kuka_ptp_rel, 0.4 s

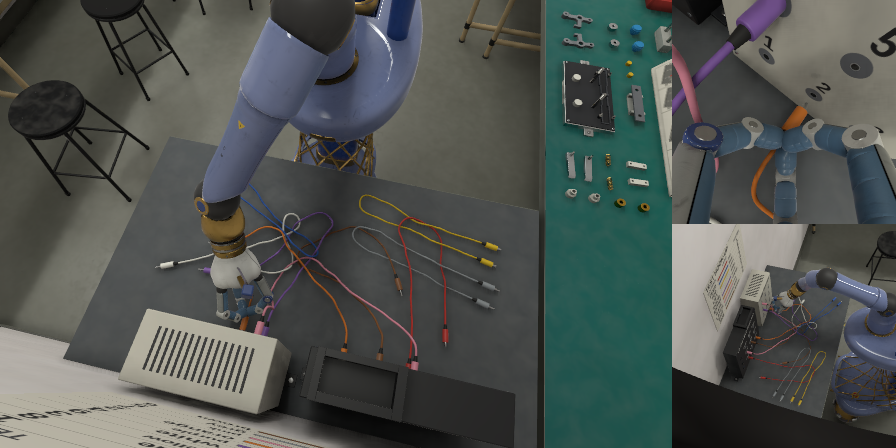R joints -15 54 -32 109 -62 -42 152, 633 -20 50, 58 23 -78, 23 -97 -11, 0, tips 0 -8 134, 5 3 131, -8 6 134. Torso joints 574. Base. Camera 726 165 809, -39 -7 -92, -22 98 2

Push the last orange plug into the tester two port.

PTP_REL {A1 -1.47, A2 0.93, A3 -0.61, A4 3.26, A5 11.45, A6 -3.39, A7 -10.43}
